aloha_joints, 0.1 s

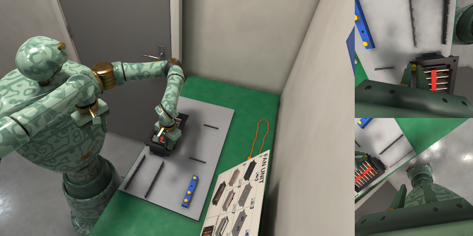R joints 132 9 -86 108 -91 107 -111, 312 30 293, 0 1 -100, -4 -100 -1, 40. L joints 98 57 -90 116 -126 109 -67, 443 255 109, 0 0 -100, -100 2 0, 12. Torso joints 294. Camera 887 -198 918, -46 53 -71, 76 65 -1
[1.716, 0.996, -1.575, 2.032, -2.193, 1.894, -1.162, 0.11, 2.297, 0.152, -1.494, 1.891, -1.584, 1.860, -1.936, 0.36, 0.294]

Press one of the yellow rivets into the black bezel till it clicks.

[1.706, 0.992, -1.577, 2.027, -2.195, 1.883, -1.158, 0.00, 2.297, 0.152, -1.496, 1.888, -1.584, 1.860, -1.939, 0.36, 0.294]
